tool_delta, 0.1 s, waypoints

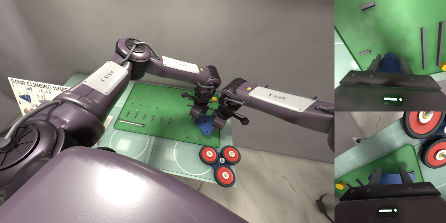R 255 615 342, 1 100 1, -53 2 -85, 50. L 155 615 404, -1 100 3, 54 -2 84, 52. Base. Head 30 54. Camera 1474, 0 81 58, 100 0 0

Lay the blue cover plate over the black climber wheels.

R497513480498500502499 L495492480502497500499 B500500500 E500500
